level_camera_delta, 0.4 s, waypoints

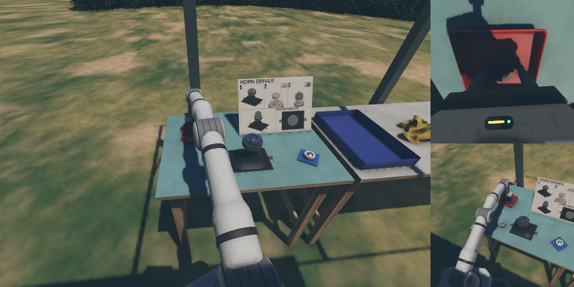R -101 645 856, 0 100 4, 99 -1 11, 66. Camera 668, 0 65 76, 100 0 0

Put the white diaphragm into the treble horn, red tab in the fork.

R516465495501501501500
